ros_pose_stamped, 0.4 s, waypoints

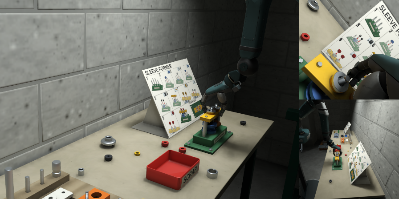R 453 -140 128, -2 -13 -99, 98 -19 0, 46, tips 15 16 124, 23 78 125, 7 78 125. Base. Camera 268 1162 555, 32 -90 -29, -93 -35 6
pose: {position: {x: 0.4534, y: -0.1403, z: 0.1277}, orientation: {x: 0.770, y: 0.635, z: -0.050, w: 0.041}}
gripper: {position: 0.0464}
thumb: {thumb_x: 0.0153, thumb_y: 0.0164, thumb_z: 0.1244}
index: {index_x: 0.0235, index_y: 0.0776, index_z: 0.1253}
middle: {middle_x: 0.0065, middle_y: 0.0779, middle_z: 0.1249}
base: {forward: 0.0000, left: 0.0000, turn_left: 0.000}

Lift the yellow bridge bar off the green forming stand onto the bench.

pose: {position: {x: 0.4532, y: -0.1407, z: 0.1274}, orientation: {x: 0.768, y: 0.637, z: -0.051, w: 0.042}}
gripper: {position: 0.0386}
thumb: {thumb_x: 0.0153, thumb_y: 0.0194, thumb_z: 0.1235}
index: {index_x: 0.0236, index_y: 0.0733, index_z: 0.1255}
middle: {middle_x: 0.0065, middle_y: 0.0749, middle_z: 0.1260}
